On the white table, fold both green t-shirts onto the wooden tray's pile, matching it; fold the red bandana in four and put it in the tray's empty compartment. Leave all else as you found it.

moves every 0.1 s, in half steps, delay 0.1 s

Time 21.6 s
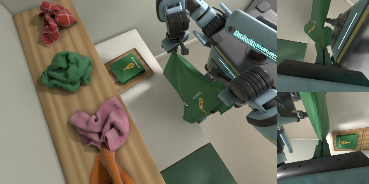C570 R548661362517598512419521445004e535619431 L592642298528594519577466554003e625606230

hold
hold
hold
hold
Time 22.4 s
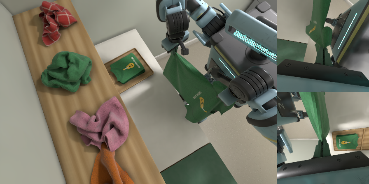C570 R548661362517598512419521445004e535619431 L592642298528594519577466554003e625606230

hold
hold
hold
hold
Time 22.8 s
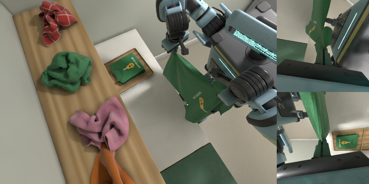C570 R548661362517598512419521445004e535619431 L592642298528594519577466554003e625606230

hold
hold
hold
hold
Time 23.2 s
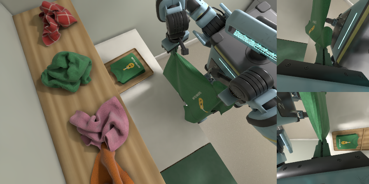C570 R548661362517598512419521445004e535619431 L592642298528594519577466554003e625606230

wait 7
R493516497 L494516495499500502500
R486534491499500502500 L485532489497500505500
R482548487498502504500 L475546482496502509500e497512492
R477554483497502505500 L470554479495502511500e498512490
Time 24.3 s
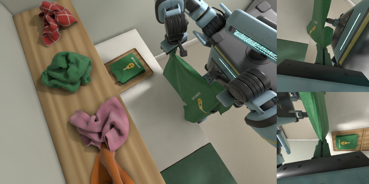C570 R547665361517598512419520445004e534621431 L591645297527595518578468554003e625607229

R472556480496502505500 L468556478494502513500
R469556477495500506500 L465554475494502513500
R465554475494500508500 L462554473492502512500
R462552473494500508500 L462552473492500512500
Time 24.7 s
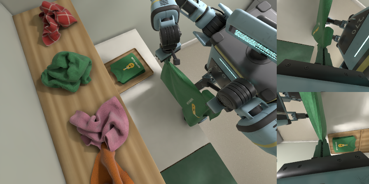C570 R541676357513599509418516445004e531625429 L584657292519597514581477554003e624611227

R462550473494502508500 L462550473492500512500
R460548472496502509500e489510481 L462546473492500512500
R460546472493500510500 L461544475492500512500
R458546471493500510500 L461544475495500511500e493514497
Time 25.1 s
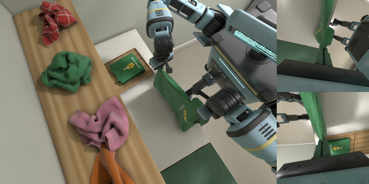C570 R533687351507600505417509445004e528629425 L576668286511599508583487555003e622615225

R456546471493500510500 L459544474495500511500
R455546470493500510500 L458544471492500512500
R455542468492500512500 L458542471492500512500
R457542469492500512500 L458542471493500510500
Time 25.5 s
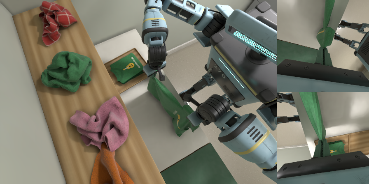C570 R524697345500600501417501445004e526633421 L567677281503600503583496555003e619619224

R455544470492500512500e490514480 L455544472493500510500
R454544472492500512500 L455544472492498512500
R453542469492498512500 L456544471492498512500
R455544470492498512500 L456544471492498512500
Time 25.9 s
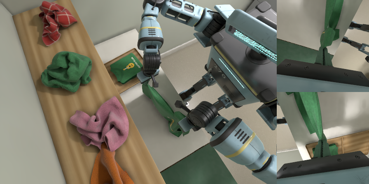C570 R514707338492600495417491445004e523636416 L558687275496600498583505555003e616623224

R456542471490500511500 L455544470492500512500e485516504
R460540472490500511500 L456544471493500510500e488514503
R462540473492500512500 L458544471493500510500
R464540474492500512500 L458546471492498512500
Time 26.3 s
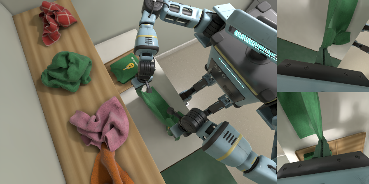C570 R505716332485598489418481445004e521641412 L548696268488599493582514555003e613627225

R463538476492500512500 L456546471493498514500
R465540477492500512500e495518478 L455546472494500513500
R466540478492500512500 L455544472492500512500
R466538478493500510500 L456544471492500512500
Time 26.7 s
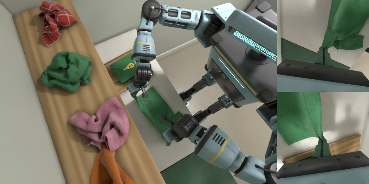C570 R498724327478596485420473446004e520646407 L540705263481597488580522555003e610633225

R468540478493500510500 L456544471492500512500
R466538478493500510500 L456546471492500512500
R468538478494500508500 L458546471492500512500
R470536479494500508500 L458544471493500510500
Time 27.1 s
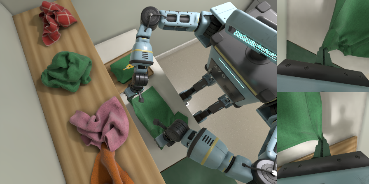C570 R490733322470593480423464448004e519652403 L530716256473594482578533553003e606639227

R472534480494500508500 L458546471493500510500
R474534481494500508500 L456546471493500510500e480530515
R473534483495500506500 L458546471495500511500e482530514
R473532483497500507500 L459544474496500509500
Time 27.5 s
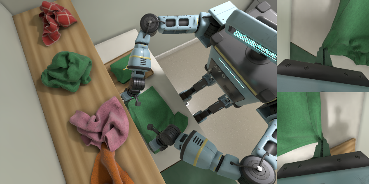C570 R483741318465591477425458449004e519657398 L520726249466591477576541551003e602646229

R475528484497500505500 L460546472495500506500
R477528483496500505500 L460548472496500505500
R476526484 L462548473497500505500
R478526485498500504500 L463550476497500505500
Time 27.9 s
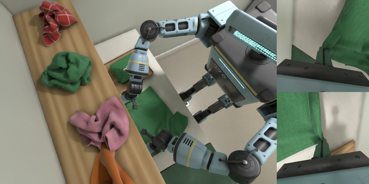C570 R478747314462589474427454450004e519663393 L512736243462589475574546550003e598654233

R478522485498500504500 L463550476
R480522486498500504500 L464552474498500504500
R481520489 L465552477
R484518488 L466550478498500504500
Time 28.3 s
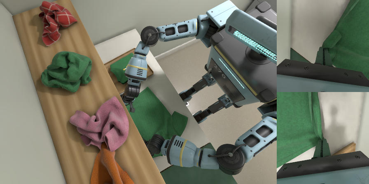C570 R473753311460588473428452451004e520667388 L504747238460588474573548549003e594665239

R486514491499500502500 L473538483
R490508493496500503500 L482526487
L490514493
R500502500
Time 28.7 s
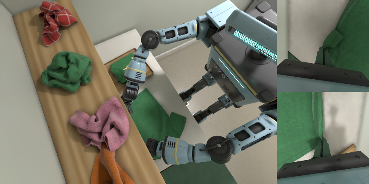C570 R470756309459587473428451451004e521670385 L498755234459587473572549549003e591675248

hold
hold
hold
R498496499 L505486504500498500500
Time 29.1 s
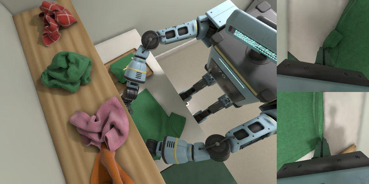C570 R470756309459587472428450451004e521670385 L498756234459587473572549549003e590676249

R500492500 L511472510
R502486501503498499500 L518458513500498500500
R504484502 L525452516501496498500
R504484502502496496500 L530450521500496496500
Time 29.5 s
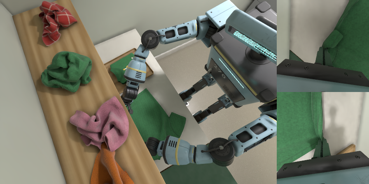C570 R470754309459587473428451451004e521669386 L500751236459587473572549549003e592670244

R505486504503496495500e497484501 L534458527503496495500
R505486504505498494500 L537464529503498493500
R509486504506500492500 L541468530506500492500
R512488508507500490500 L546474535508500488500e514462480
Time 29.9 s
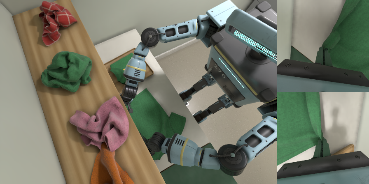C570 R471751310463589474428455448004e520666386 L507741241462589473572546552003e595660237

R513488510508500488500 L547478536508500488500
R515494511509500486500 L549486536509500486500
R514498509510500487500 L551496537511500485500
R514502509510500487500 L549508536511500485500
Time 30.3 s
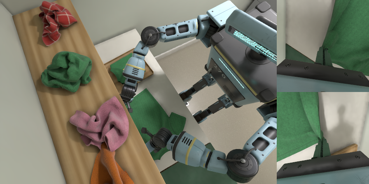C570 R474749312471593479424464446004e520664386 L517737249470593478575537554003e598654233

R514506509510500489500 L547520536510500487500
R513510510508500488500 L546530535509500486500
R513512510509500486500 L543536531509500486500
R511514510510500487500 L539540529510500487500
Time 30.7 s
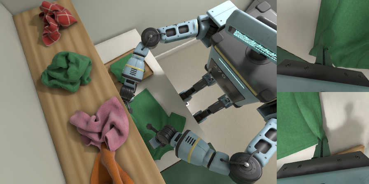C570 R477750314479597486421475444004e520665384 L527741256479597485578526557003e600654231

R512516508511500485500 L537544529511500485500
R511518505511500485500 L535548525511500485500
R508522506511500485500 L529548523511500485500
R506520505508500488500 L521540516508500488500e493522510
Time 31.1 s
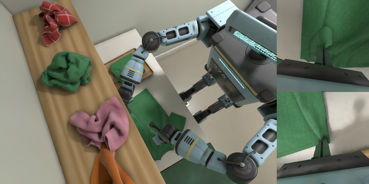C570 R479753315489599493419487443004e522668380 L536750262489599492580513558003e600660231

R505512504506500492500 L513528510506500492500
R504506502 L506514505
hold
L500500500
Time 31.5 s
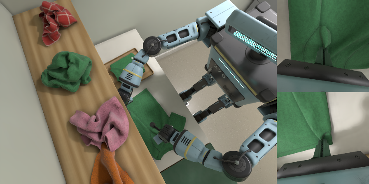C570 R480756316496600498419495442004e523671376 L539756265496600497581505559003e599664232

hold
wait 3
R498502499
L500502500
R500504500
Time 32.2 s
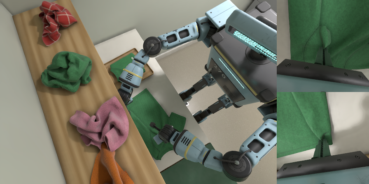C570 R480756316495600498419495442004e523671376 L539756265495600497581506559003e599664232

hold
R502504501 L500502500
hold
hold
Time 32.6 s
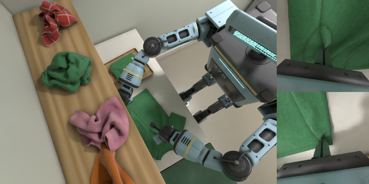C570 R480757316495600498419495442004e523672376 L539757265495600497581506559003e599664232

hold
R500500500500500500540 L500502500500500500540
R500500500500500500540 L500502500500500500540
R500500500500500500540 L500500500500500500540
R500500500500500500530 L500500500500500500529
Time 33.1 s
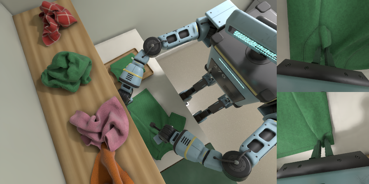C570 R480757316495600498419495442020e523672376 L539757265495600497581506559021e599664232

hold
hold
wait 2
R500502500
L500502500
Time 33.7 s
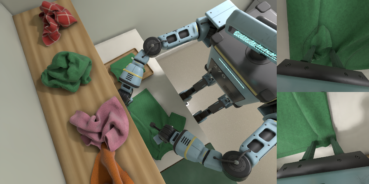C570 R480757316495600498419495442050e523672376 L539757265495600497581506559050e599664232

R500502500
hold
hold
R502478501501500498500 L502478501501500498500
R504452502503500495500 L505454503503500495500
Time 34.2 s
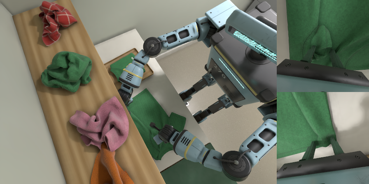C570 R480757316495600498419495442050e523672376 L539757265495600497581506559050e599665232

R506428505503500493500 L509430504503500493500
R515422511503502493500 L514420509506500492500
R521420516503502495500 L519414516
R530426521 L527416522502500496500
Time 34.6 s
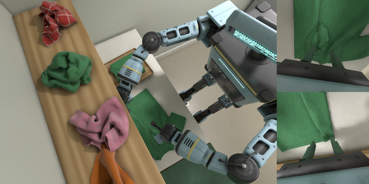C570 R482744317499600500418499443050e521664379 L541744266500600500581500559050e601657230

R542432529502500496500 L533422529e513446491
R552438535501500498500 L537426535
R558446541 L543432540
R564456543500500500500 L548438544500502500500
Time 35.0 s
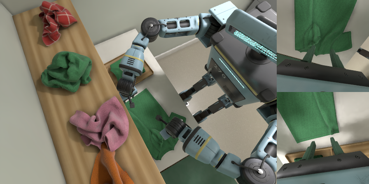C570 R491729323501600500418501443050e519653391 L547727272501600500581499559050e604646227

R567462545e504464571 L549444547
R569468546500500500500e507468565 L549452547497500501500
R555478537500500500500 L540464537
R539488525 L527476526
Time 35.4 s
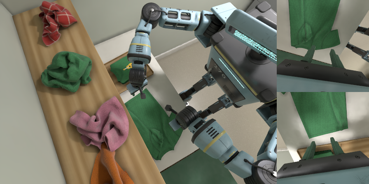C570 R505721332500600500418500443050e520646406 L558715282500600500581500558050e606638227

R521498512 L514490513
hold
R500500500
hold
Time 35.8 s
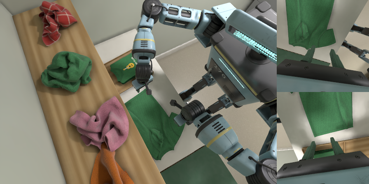C570 R510719336500600500418500443050e520645410 L561711285500600499581501558050e607636227

R499502502500500500491 L501504503501498498491
R504514506 L507518508501492498500
R509528513500498500496 L514534513500486500496
R512542517 L518548517502478501500e488516507
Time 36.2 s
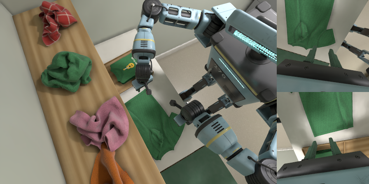C570 R510720336500600500418500443041e520645410 L562713286501600500580500560041e606636227

R513550519 L521558521502472501500
R513554519e500518509 L521562521500470500500
R511552519 L520562518500470500500
R509556518500498500500 L518566517500470500500
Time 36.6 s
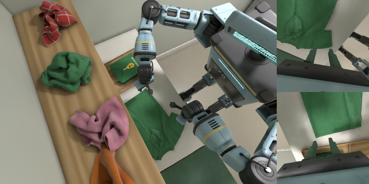C570 R513730340500600500418500442039e520650413 L566725290500600500567500574039e603641229

R510562516 L518572517501470498500
R507562512 L514574513500474500500
R506562511 L511574510500478500500
R503562508 L509576509502482501500
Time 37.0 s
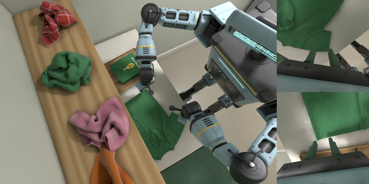C570 R515743344500600500419500441039e520656413 L570740293500600500550500587039e599650231

R502560505 L507574508502486501500e490548513
R502548505 L504558506500492500500
R503534504 L501538503500496500500
R500516500 L500520500
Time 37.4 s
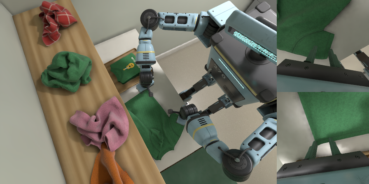C570 R516755345500600500419500441039e520662412 L571755295501600501540499592039e597660234

R500506500 L503508499500498500500
Re499494497 L500500500
hold
hold
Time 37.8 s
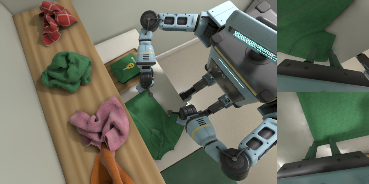C570 R516757345500600500419500441039e520663412 L572757295500600501539499592039e597662234

hold
hold
R500502500 L500502500
R500504500 L500504500
R500506500 L500506500
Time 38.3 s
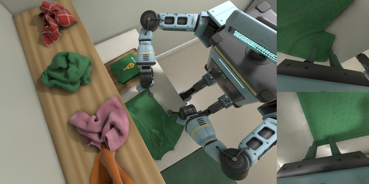C570 R516757345500600500419500441039e520663411 L571758295500600501539499592039e597662234

L500506500
R500502500 L500506500
R500504500 L500506500
R500506500 L500506500
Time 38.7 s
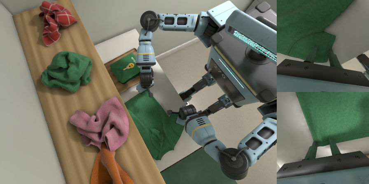C570 R516758345500600500419500441039e520663411 L571758295500600501539499592039e597663235

R500506500
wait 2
R500504500500500500491 L500506500500500500491
R500506500
hold
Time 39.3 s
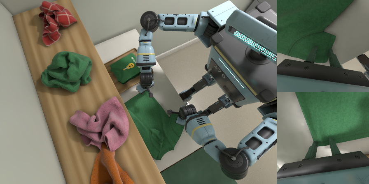C570 R516759345500600500419500441032e520664411 L571759295500600500539500592031e597663235

R499504502500500500491 L501506498501500498491
hold
R499506502501500498491 L500504500500500500491
hold
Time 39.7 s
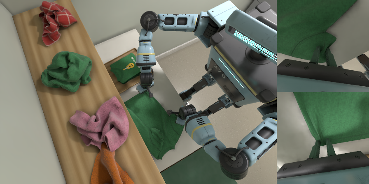C570 R516759345500600500419500441015e520664411 L571759295500600500539500592015e597663235

R500506500500500500495 L500506500500500500495
hold
R501506503500500500497 L501504498501500498497
hold
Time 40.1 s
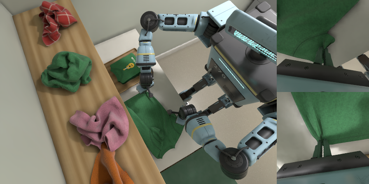C570 R516759345500600500419499441004e520664411 L571758295500600500539500592004e597663235

R501506503501500498500 L501506498
L501506498500500500500
R501506503501500498497 L501506498500500500497
hold
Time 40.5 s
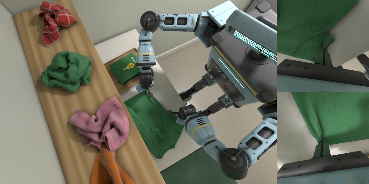C570 R516759345500600500419500441003e520664411 L571759295500600501539500592003e597663235

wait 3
R501500503500498500500 L506498505500498500500
R500492504500496500500 L513490510498496499500
R500490504502492501500 L519488520498492499500
R501490503502490501500 L525488527498488499500
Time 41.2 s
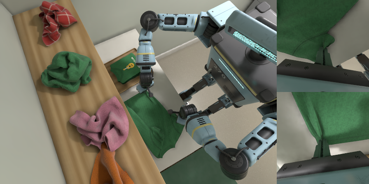C570 R516758346500600500420500440003e520663412 L572758296500600500538500593003e597663235

R502494501500488500500 L528494531500488500500
R501498503500488500500 L527496532500488500500
R501500503500486500500 L529498533501486498500
R499500502500486500500 L529500533501486498500
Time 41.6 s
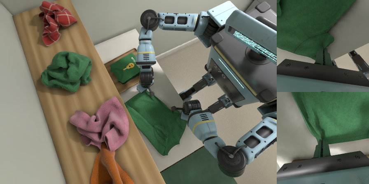C570 R516757346500600500425500434003e520662412 L577756301500600500531500595003e595664237

R500500500500488500500 L529500531500488500500e489508519
R500500500500488500500 L528500531500488500500
R500500500500490500500 L521500525500490500500
R500502500500494500500 L516502518501494498500
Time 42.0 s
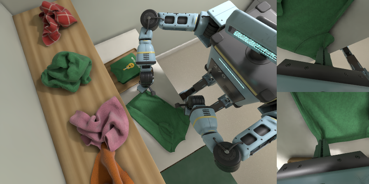C570 R516756346500600500432500427003e520662412 L584756309500600500520500598003e593666241

R500500500 L507500508
hold
hold
hold
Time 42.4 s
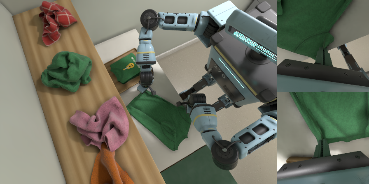C570 R516756346500600500434500425003e520662412 L586756311500600500518500598003e592668242

hold
R499496497501500498500 L495486496503504499500
R499490497504498495500 L491470491506510496500
R495484496508498493500 L487456485510514494500
R496482494511500490500 L483452481512518493500
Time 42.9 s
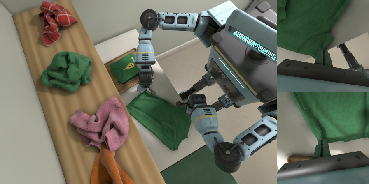C570 R516755346502600502434502425003e520662411 L585753310502600502521498598003e593665240

R494482493513500491500 L477452474513520491500
R494484490511498490500 L474456470513524491500e525464465
R494486490511498490500 L470460466515524492500
R494490490511500492500 L467464462514526493500
